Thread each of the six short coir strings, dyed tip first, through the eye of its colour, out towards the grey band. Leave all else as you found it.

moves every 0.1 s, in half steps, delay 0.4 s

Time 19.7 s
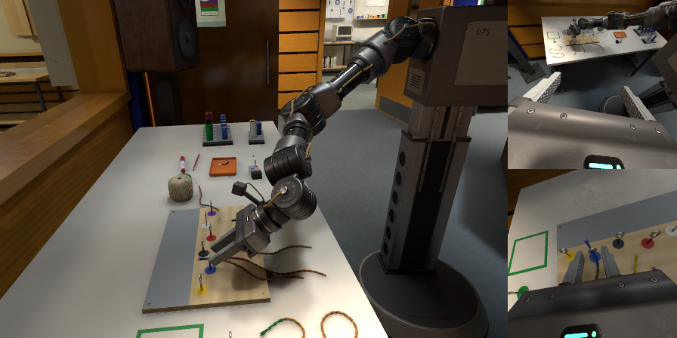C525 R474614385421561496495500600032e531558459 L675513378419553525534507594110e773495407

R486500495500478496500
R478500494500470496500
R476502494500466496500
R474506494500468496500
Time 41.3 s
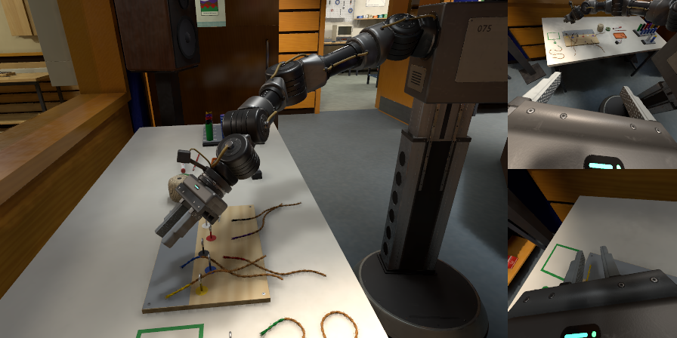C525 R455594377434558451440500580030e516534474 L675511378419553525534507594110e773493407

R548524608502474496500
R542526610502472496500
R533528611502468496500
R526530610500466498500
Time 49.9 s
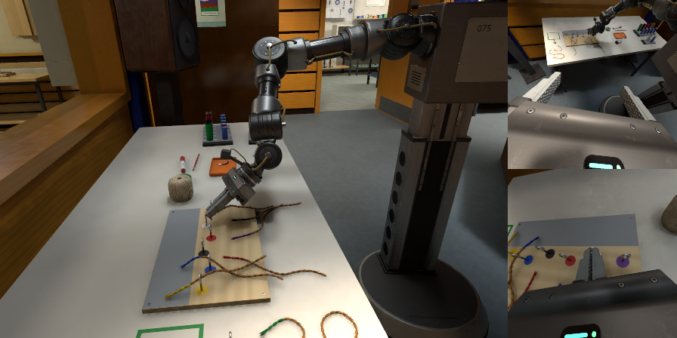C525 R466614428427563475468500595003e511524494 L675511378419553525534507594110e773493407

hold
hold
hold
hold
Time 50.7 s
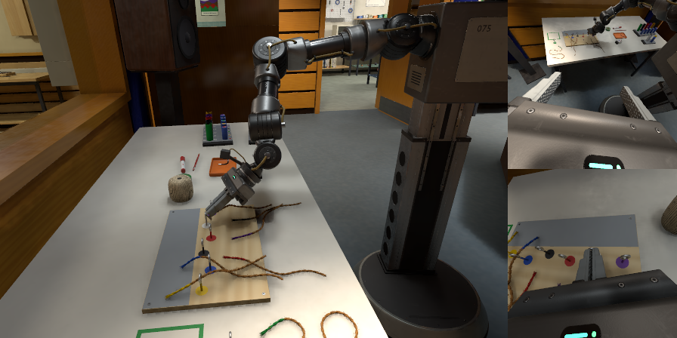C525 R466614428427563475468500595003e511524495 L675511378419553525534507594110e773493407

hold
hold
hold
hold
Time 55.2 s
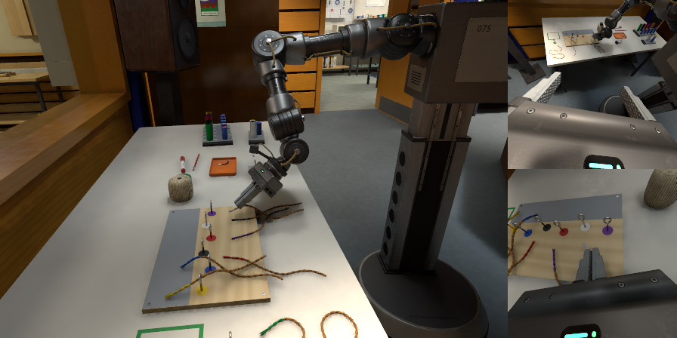C525 R485616440428563472464500593003e510519499 L675511378419553525534507594110e773493407

hold
hold
hold
hold
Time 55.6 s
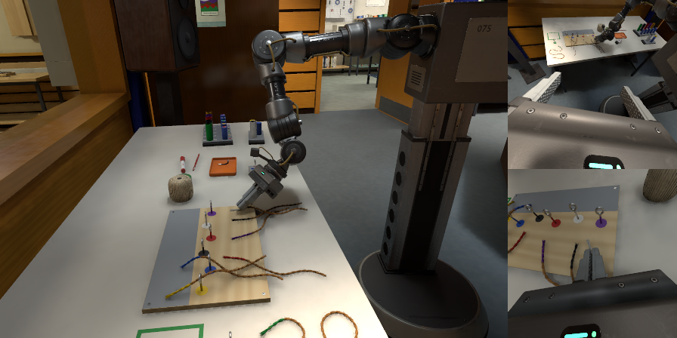C525 R486620443429563469460500592003e510520500 L675511378419553525534507594110e773493407

hold
hold
hold
hold
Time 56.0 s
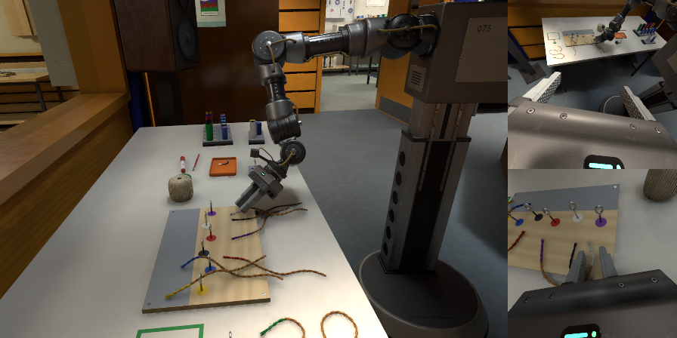C525 R486620443429563469460500592026e510520500 L675511378419553525534507594110e773493407

R508486501500504500494
R516476503500506500500
R514478503500508500500
R508492503500508500500
R496510496
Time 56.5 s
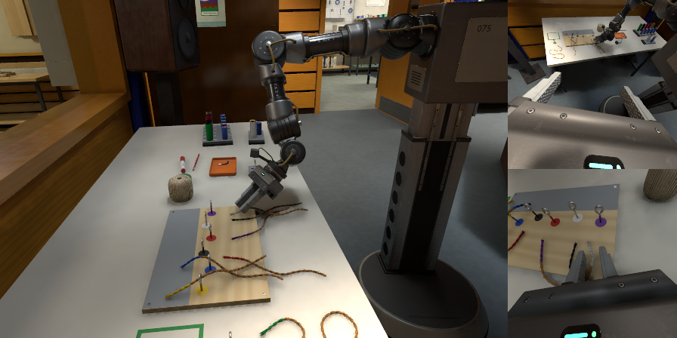C525 R486620443429563469460500592026e510520500 L675511378419553525534507594110e773493407

R486524495
R486524497
R494518500
R500508500
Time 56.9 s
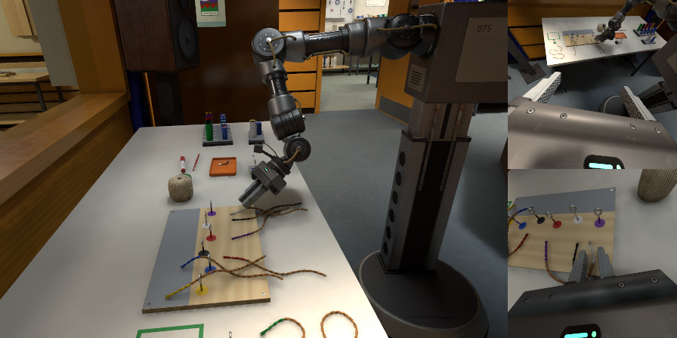C525 R488618444427563473465501594020e510520499 L675511378419553525534507594110e773493407

R502504500
hold
hold
hold
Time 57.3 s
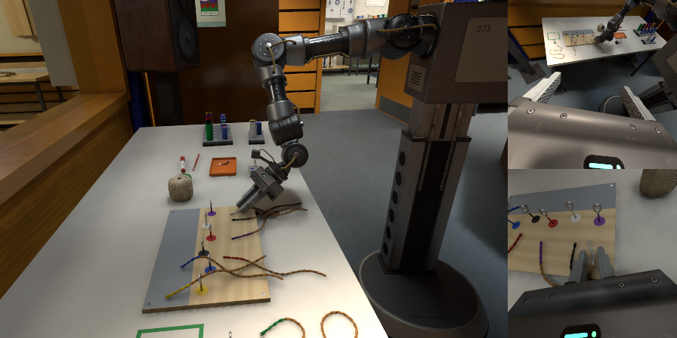C525 R486621443427563473465500594020e510522498 L675511378419553525534507594110e773493407

R500500500500500500480
hold
hold
hold
hold
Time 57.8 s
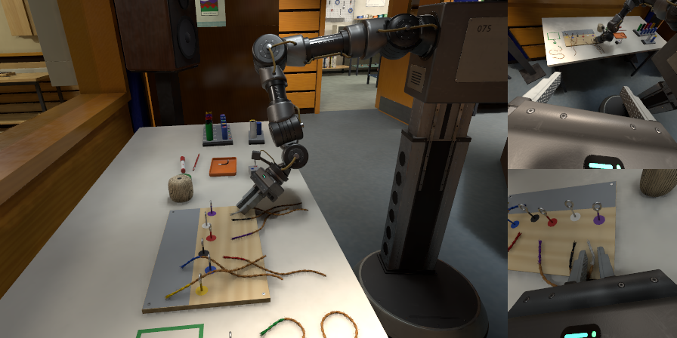C525 R486622443427563473465500594020e510522498 L675511378419553525534507594110e773493407

hold
hold
hold
hold
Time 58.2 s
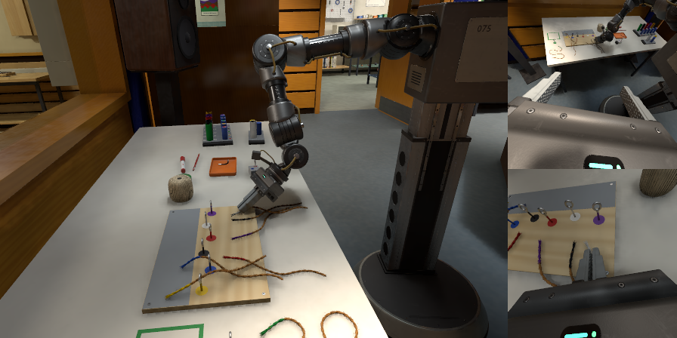C525 R486622443427563473465500594003e510523498 L675511378419553525534507594110e773493407

R500486498500504500500
R500472494500508500500
R503460486500514500500
R503460482500520500500
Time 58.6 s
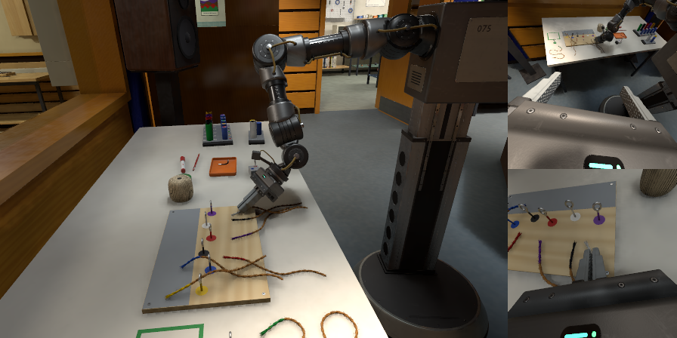C525 R486622443427563473465500594003e510522498 L675511378419553525534507594110e773493407

R500470478500528502500
R498484478502532502500
R499498482502530502500e518558423
R501504486502524502500e516532425
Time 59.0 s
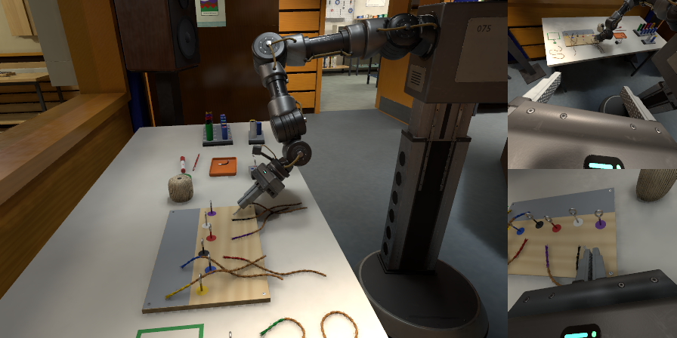C525 R487614440425563480475501597003e510522496 L675511378419553525534507594110e773493407

R501502486502518502500e512504429
R509508487502514500500e512488425
R507504489500514500500e514468419
R493494489500516502500e518462421
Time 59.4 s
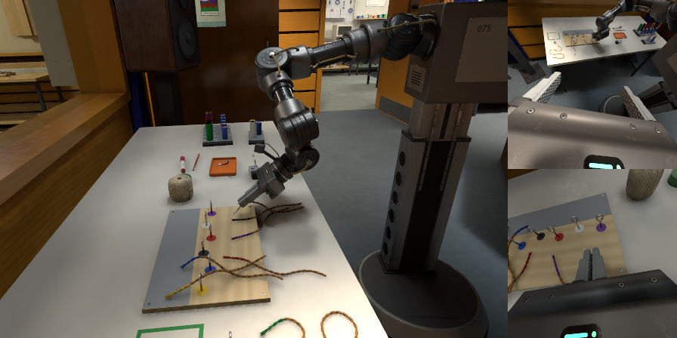C525 R487614437423563494492500600003e513532483 L675511378419554525534507594110e773493407

R481490486500518504500e515470437
R479496488502516502500e513488457
R481500490e508494479
R482500495e502494494
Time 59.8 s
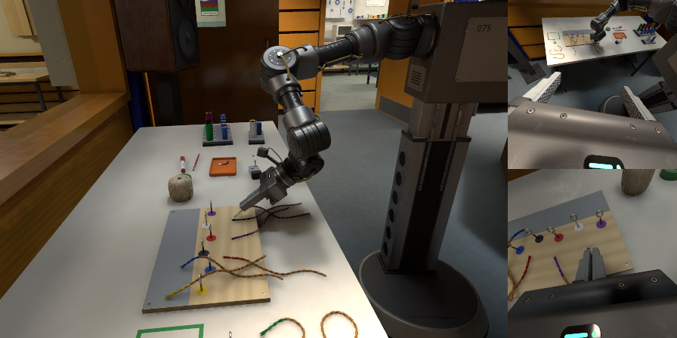C525 R487614435422563500501501600003e516527468 L675511378419553525534507594110e773493407

R488500497
hold
R500500500
hold
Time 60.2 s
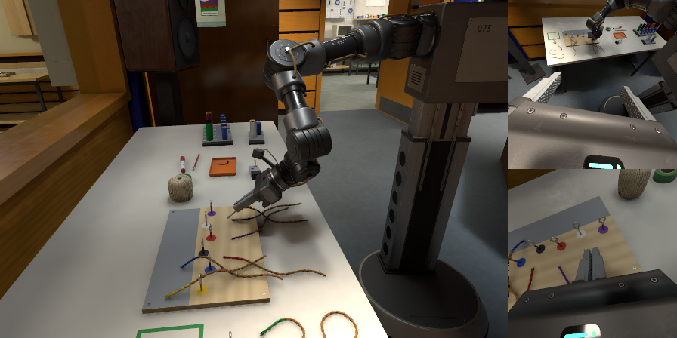C525 R483613432422562506508500600003e518525463 L675511378419553525534507594110e773492407

hold
R503500510500490500500
R507502519500480500500
R508502529498472498500
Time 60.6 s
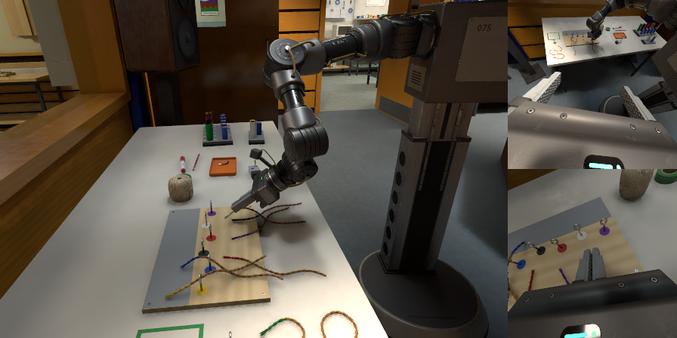C525 R483614432422562506508500600003e518525463 L675511378419553525534507594110e773492407

R510504531498466498500
R512506531498464498500
R514508527500464498500
R512514525500470498500
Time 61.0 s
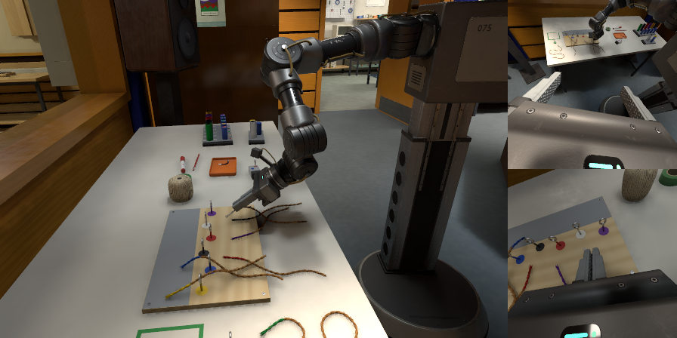C525 R484614435422562497497500600003e515523470 L675511378419553525534507594110e773492407

R510522521498478498500
R507526515498486500500
R505526510500490500525e500508522
R504518504500494500500
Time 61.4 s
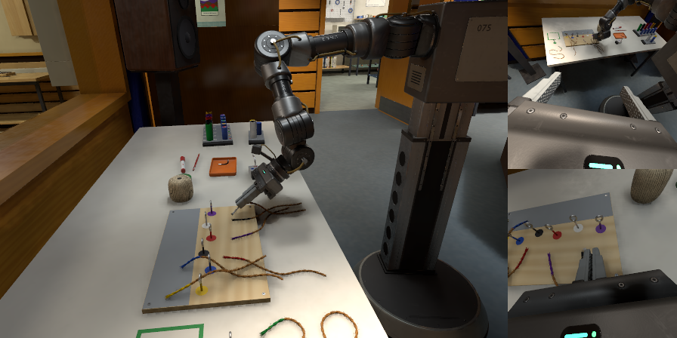C525 R486617442425563479473500596003e511519489 L675511378419553525534507594110e773492407

hold
hold
R500498500
hold
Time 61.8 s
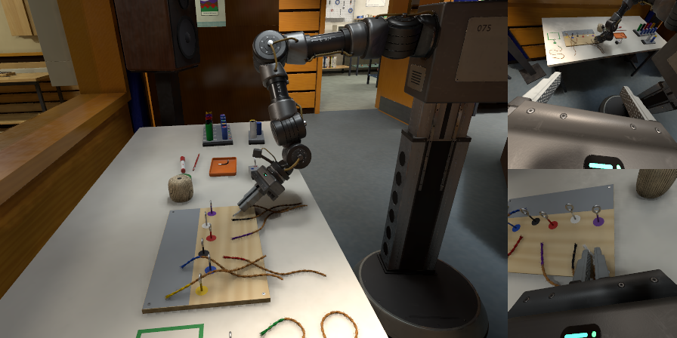C525 R487621444426563475468500595024e510520494 L675511378419553525534507594110e773493407

hold
hold
R500502498500488500496
R498502496500478500500
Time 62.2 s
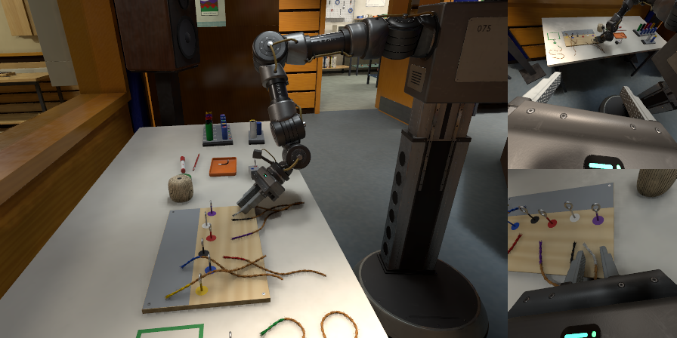C525 R487621443427563474467500595028e510520494 L675511378419553525534507594110e773493407

R496502498500468500500
R494500496500464500500
R494500496500462500500
R496498494498462500500
R496498496498466502500
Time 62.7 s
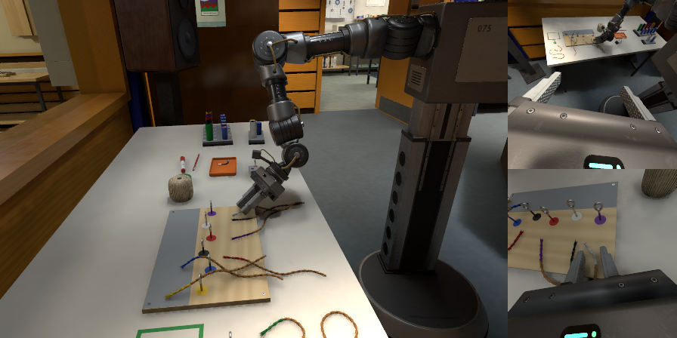C525 R486621443430563466456500590024e510520498 L675511378419553525534507594110e773493407

R498498496498472502500
R498502500500482500500
R500504500
R500504500
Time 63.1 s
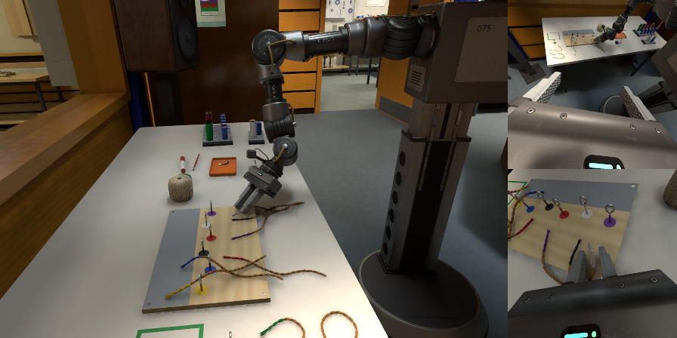C525 R486621442439563452438500578024e510518503 L675511378419553525534507594110e773493407

hold
hold
R500502500500500500476
hold
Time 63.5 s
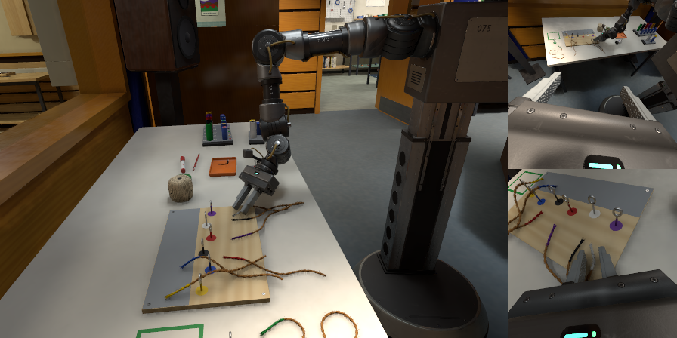C525 R485622442445563445430500571024e510518503 L675511378419553525534507594110e773493407

hold
hold
hold
hold
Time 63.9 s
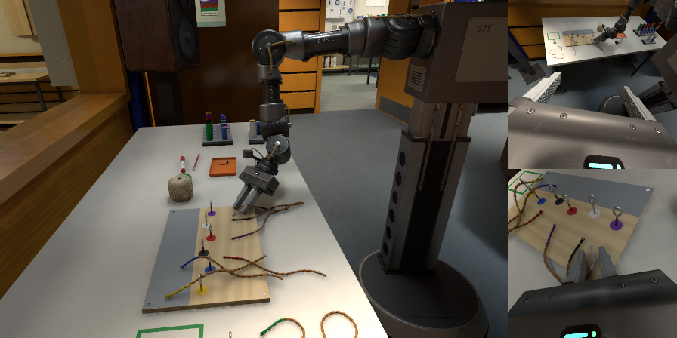C525 R485622442444563445430500571022e510518503 L675511378419553525534507594110e773493407

hold
hold
hold
hold
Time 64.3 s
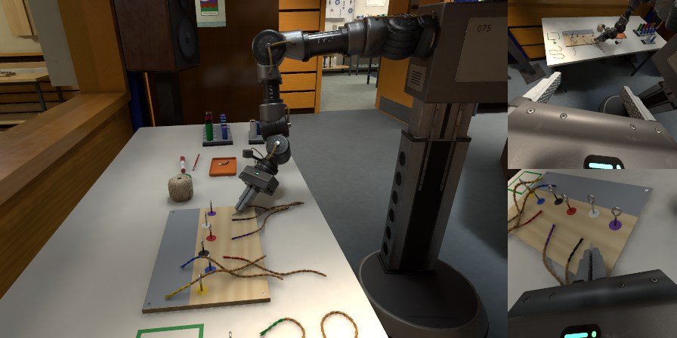C525 R485622442444563445430500571003e510518503 L675511378419553525534507594110e773493407

R502486496500506500500
R503470492498512500500
R501458488498520502500
R501456482498526502500
R500470480500534504500
R496486478500538504500
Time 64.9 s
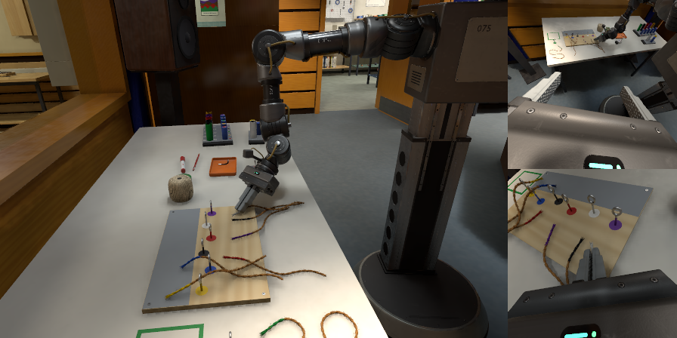C525 R486620441443563447432500573003e510517505 L675511378419553525534507594110e773493407

R496498476500538504500
R494502475500536502500
R492502479500532502500
R489500481500530504500
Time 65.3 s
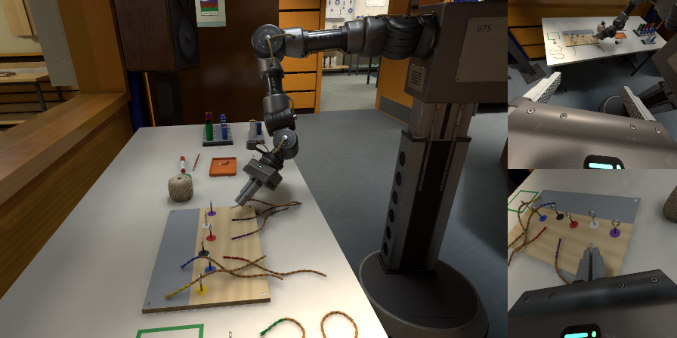C525 R486613438433561458447500585003e510517503 L675511378419553525534507594110e773493407

R485500487500520502500
R479502490500510502500
R480502496
hold
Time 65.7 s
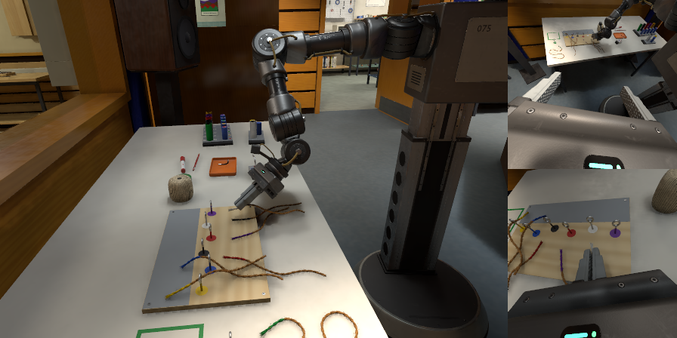C525 R484613433424560473467500594003e511521489 L675511378419553525534507594110e773493407

hold
hold
hold
hold
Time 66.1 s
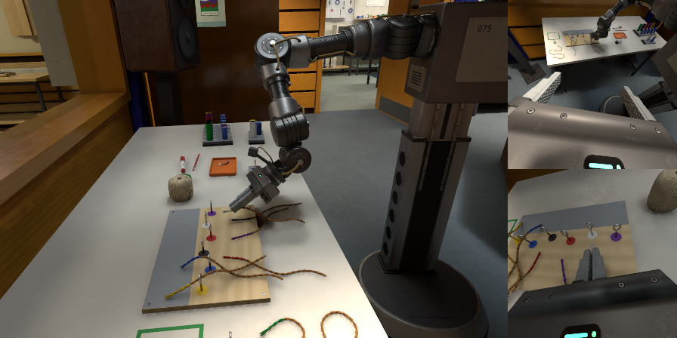C525 R481614432422559478473500596003e511522486 L675511378419553525534507594110e773493407

hold
R486500497
R475500492
R467500491
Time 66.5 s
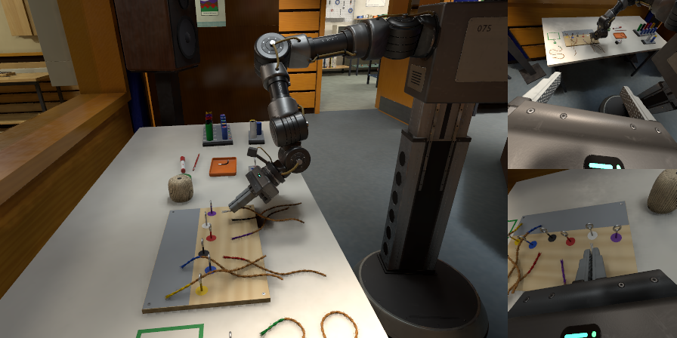C525 R481614432422559478473500596003e511522486 L675511378419553525534507594110e773493407

R469500492
R474500494
R484498497
R492498499
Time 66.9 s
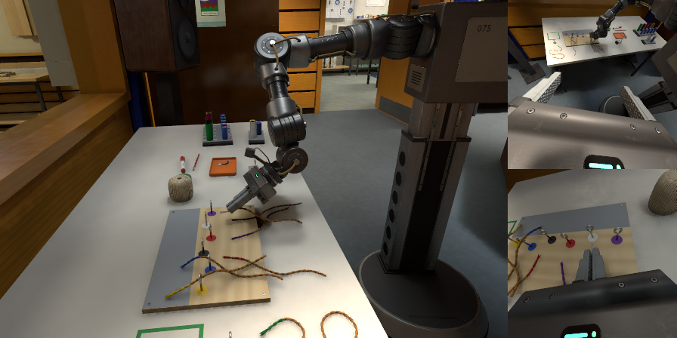C525 R478614431422559478473500596003e511521486 L675511378419553525534507594110e773493407

hold
hold
R496500500
R490500499
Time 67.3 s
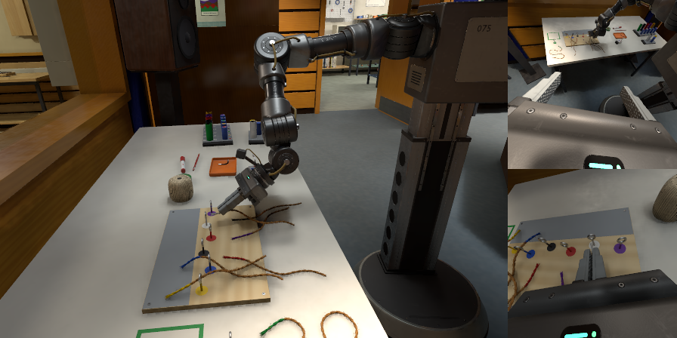C525 R473614429422559478473500596003e511521487 L675511378419553525534507594110e773493407

R488500499
R488500499
R488500499
R488500499
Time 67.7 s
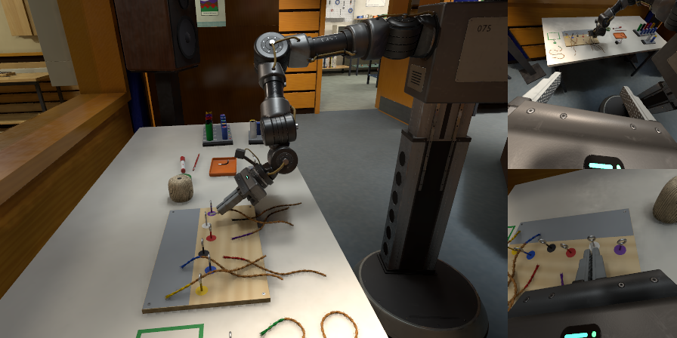C525 R472614429422559478473500596003e511521487 L675511378419553525534507594110e773493407

R488500499
R488498499
hold
hold
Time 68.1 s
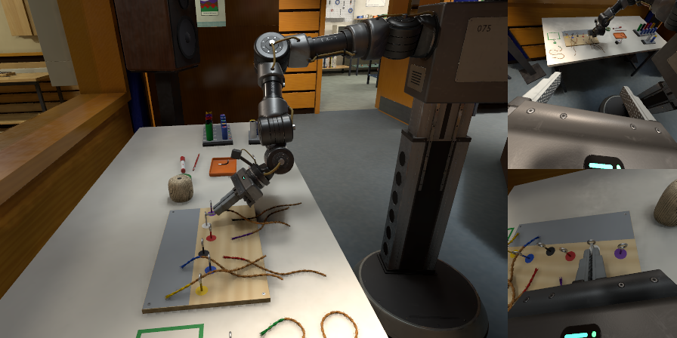C525 R470614429422559478473500596003e511521487 L675511378419553525534507594110e773493407

hold
R494500498498504506500
R488500495497508512500
R487500493497510518500
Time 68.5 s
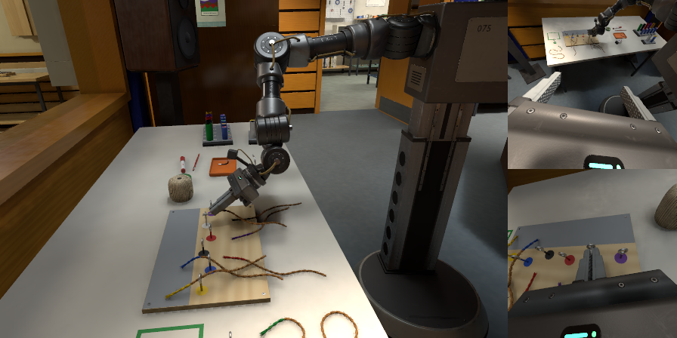C525 R468614429422559478473500596003e511521487 L675511378419553525534507594110e773493407

R489500491497510518529
R492500495
hold
hold
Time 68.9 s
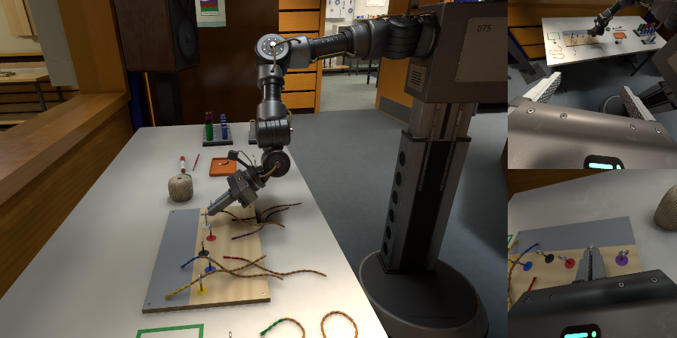C525 R466614428417553481477500597003e512523483 L675511378419553525534507594110e773493407

hold
hold
hold
hold
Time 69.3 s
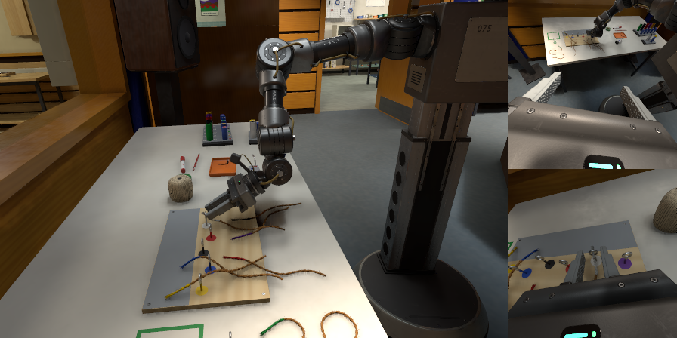C525 R465614428414549482480500598032e512525481 L675511378419553525534507594110e773493407

R500500500
hold
hold
hold
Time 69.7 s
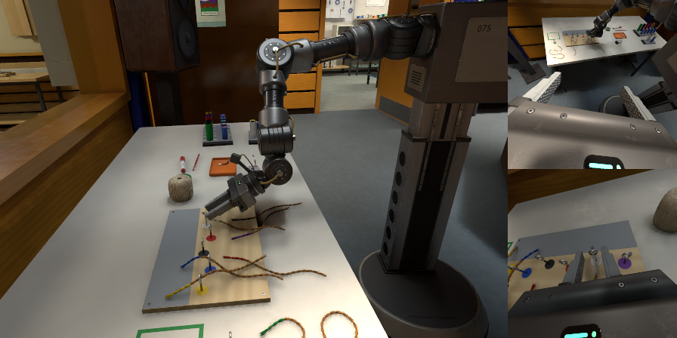C525 R465614427415549482480500598032e512525481 L675511378419553525534507594110e773493407

R510506501500504496500
R520514502501508490500
R532522502503510482500
R536526503504512480500
R534524503504512480500
R528520502501510484500
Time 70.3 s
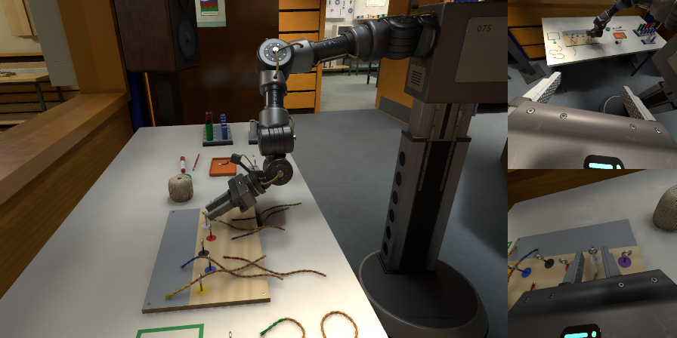C525 R467615428416551484482501598032e513526479 L675511378419553525534507594110e773493407

R516510503
hold
hold
R500500500500500500468
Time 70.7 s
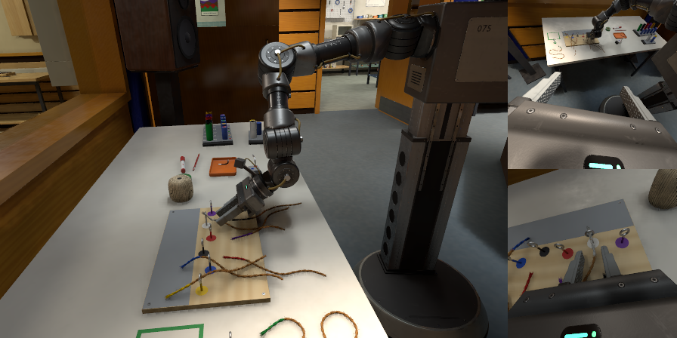C525 R473620428422562491489501599032e514527476 L675511378419553525534507594110e773493407

hold
hold
hold
hold
hold
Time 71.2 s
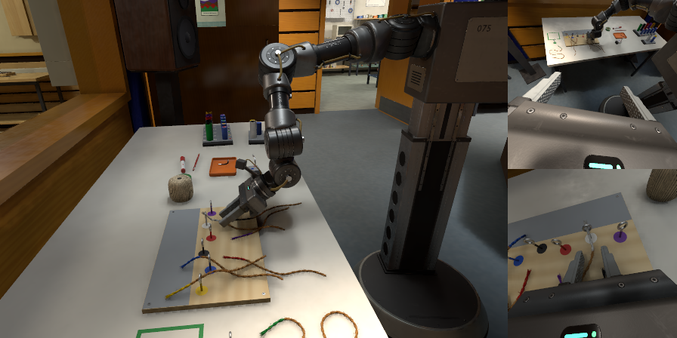C525 R474620428423563492490501600024e514528476 L675511378419553525534507594110e773493407

R498498500
R490496499500498500500
R482494499500496500500
R476492500500492500500
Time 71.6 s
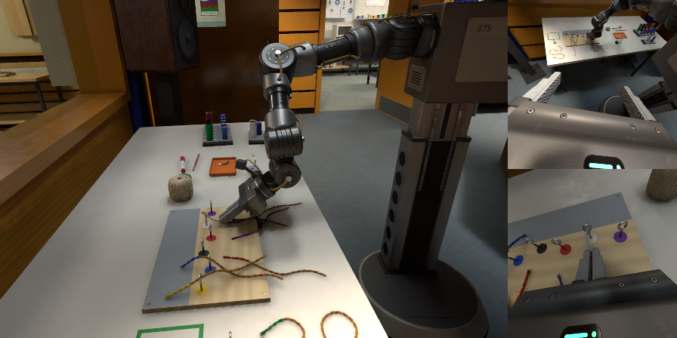C525 R474620428423563492490501600003e514528476 L675511378419553525534507594110e773493407

R476494500500492500529
R486496501
hold
R500498500
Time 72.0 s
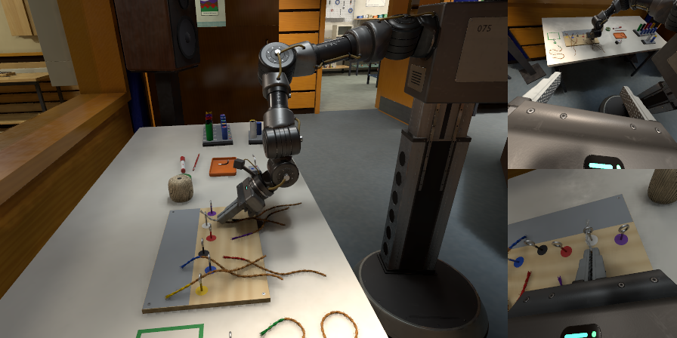C525 R472620428423563491488501599003e513526478 L675511378419553525534507594110e773493407

hold
hold
hold
R486498499501502492506
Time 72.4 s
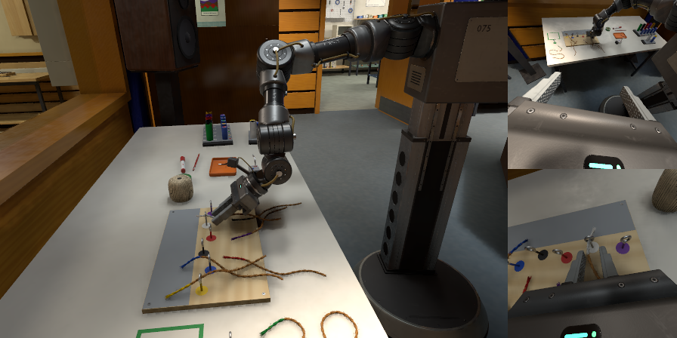C525 R469619428423563488486501599032e513526479 L675511378419553525534507594110e773493407

R470498498503504484500
R454496498504504478500
R450496498502504474500
R454496498502506476500
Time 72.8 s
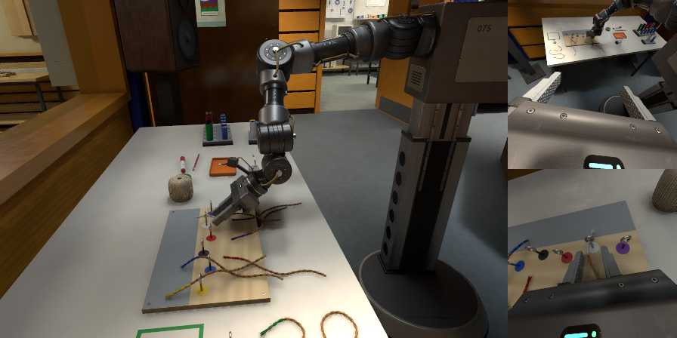C525 R469619428423563488486501599032e513525479 L675511378419553525534507594110e773493407

R462496497502504480500
R478496498501502488500
hold
hold
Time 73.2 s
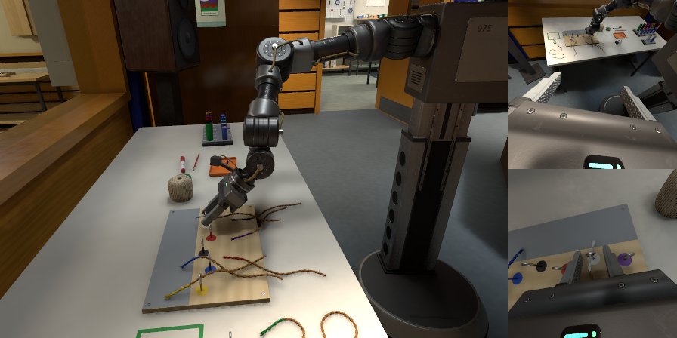C525 R460618428433574492489501599038e512524480 L675511378419553525534507594110e773493407

R502500500500500500462
hold
R500500500
hold
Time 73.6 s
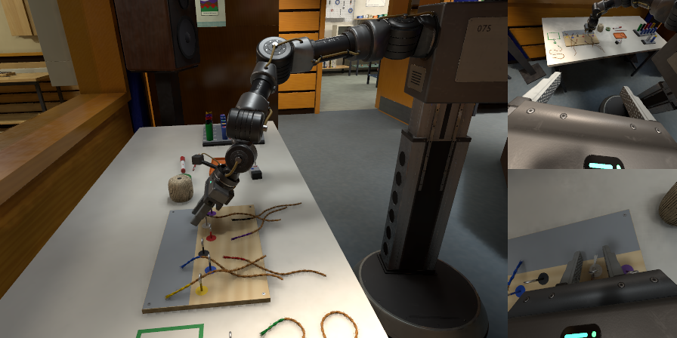C525 R456618427439579494490500600038e513524479 L675511378419553525534507594110e773493407

hold
hold
R498498500
R488498497500494506500
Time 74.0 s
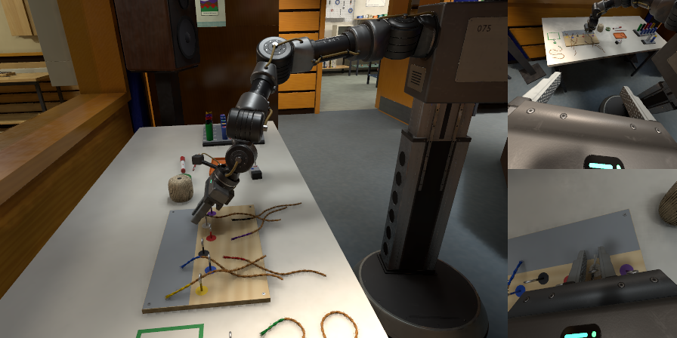C525 R456618427439579494490500600008e513524479 L675511378419553525534507594110e773493407

R475494492497488510500
R459492491497480516500
R451488488497476518500
R453488490497476518500
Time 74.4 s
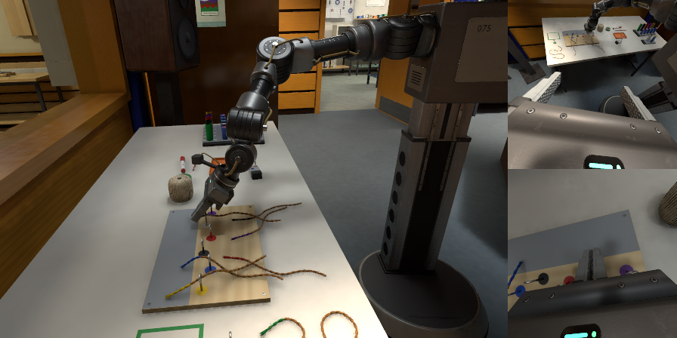C525 R456618427438578493489501599005e513524479 L675511378419553525534507594110e773493407

R463490491497480514500
R478494494497488510500
hold
hold
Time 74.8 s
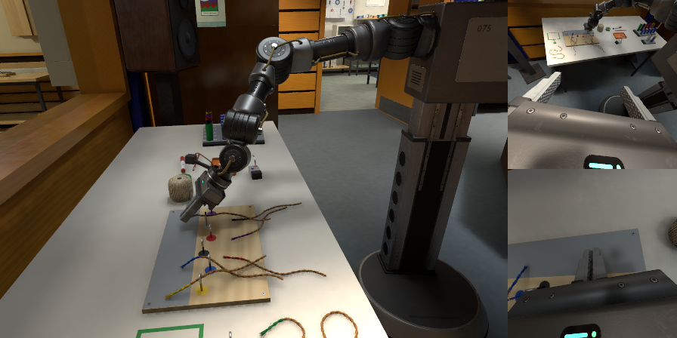C525 R447616425432571482475501597005e512524482 L675511378419553525534507594110e773493407

R500498500
hold
hold
hold
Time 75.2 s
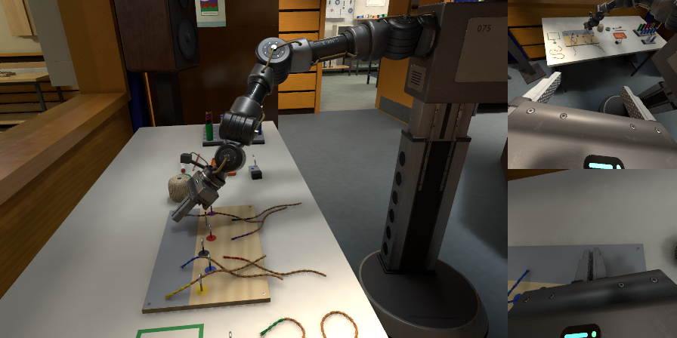C525 R444615424430568478470500595005e512524483 L675511378419553525534507594110e773493407

hold
R502500500500500500535
hold
hold
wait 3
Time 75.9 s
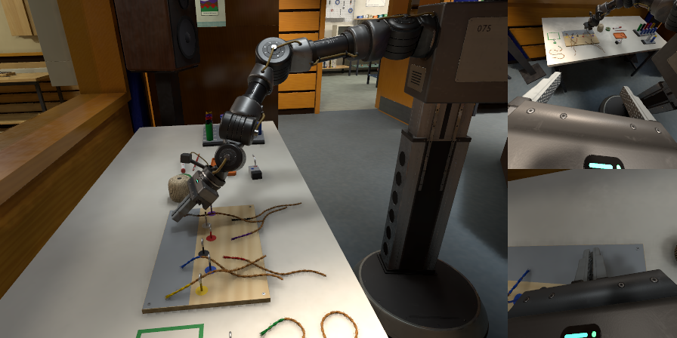C525 R444615424430568478470501595019e512524483 L675511378419553525534507594110e773493407

hold
hold
R500484502500500500510
R502464502
